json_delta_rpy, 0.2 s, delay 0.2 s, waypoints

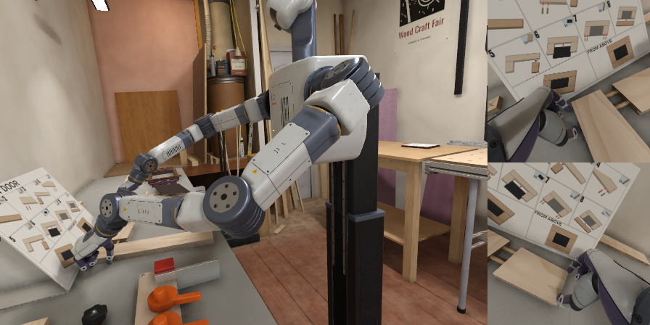R 673 -314 47, 1 20 -98, 100 -4 0, 30, tips 15 15 125, 15 76 125, 6 44 74, -10 40 66, -21 39 60. L 687 -49 15, -2 -34 -94, -100 5 0, 18, tips 15 -24 124, 15 -71 125, 7 -43 74, -10 -40 66, -22 -39 60. Base. Camera 428 682 386, -24 -95 -18, -96 26 -8

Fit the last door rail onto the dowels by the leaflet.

{"right": {"position": {"x": 0.5, "y": -19.0, "z": -28.5}, "rotation": {"roll": 6.7, "pitch": -0.2, "yaw": 0.0}, "grip": 0.12, "thumb": {"thumb_x": 0.9, "thumb_y": 16.3, "thumb_z": -2.0}, "index": {"index_x": 2.1, "index_y": -19.1, "index_z": -2.9}, "middle": {"middle_x": 0.0, "middle_y": 0.8, "middle_z": -1.5}, "ring": {"ring_x": 0.0, "ring_y": 0.0, "ring_z": -2.0}, "little": {"little_x": 0.0, "little_y": 1.0, "little_z": -2.0}}, "left": {"position": {"x": 0.0, "y": -0.5, "z": 0.0}, "rotation": {"roll": 0.0, "pitch": -0.2, "yaw": -0.6}, "thumb": {"thumb_x": 0.6, "thumb_y": -0.1, "thumb_z": 0.0}, "index": {"index_x": 0.4, "index_y": 1.5, "index_z": 0.3}, "middle": {"middle_x": -0.1, "middle_y": -0.5, "middle_z": 0.1}, "ring": {"ring_x": -0.1, "ring_y": -0.5, "ring_z": 0.0}, "little": {"little_x": 0.6, "little_y": 0.0, "little_z": -0.1}}}
